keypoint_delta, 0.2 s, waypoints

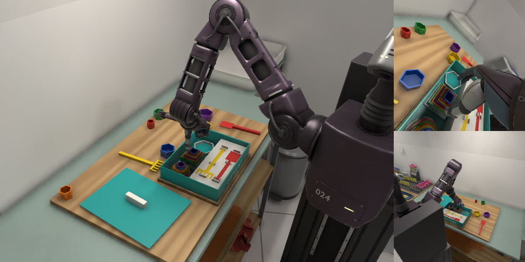R 21 664 873, -1 100 0, 46 0 89, 64, tips 13 1 105, 20 78 105, 5 77 105, -8 34 52, -18 33 48. Base. Camera 773, 3 58 81, 100 -5 0

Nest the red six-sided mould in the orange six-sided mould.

R499489500499501496503500504t500500500i500500500m500500500r500500502l500500501 B500500500
